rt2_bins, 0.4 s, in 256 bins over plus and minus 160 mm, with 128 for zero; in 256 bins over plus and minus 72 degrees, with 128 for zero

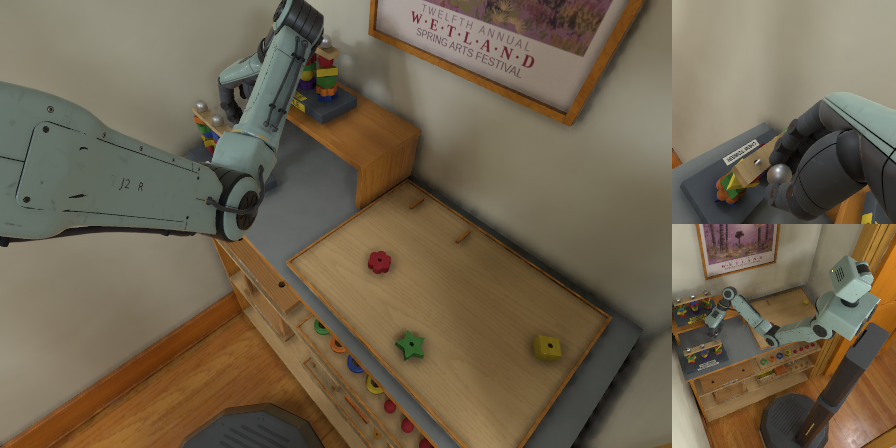R 624 179 203, 0 8 -100, 4 100 8, 19, tips 19 35 149, 31 72 150, 8 74 150, -13 51 70. Base. Camera 55 -283 678, 59 25 -76, 39 -92 0

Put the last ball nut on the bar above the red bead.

0 132 147 128 128 128 139 245 128 124 129 128 130 128 128 129 128 128 127 129 128 128 128
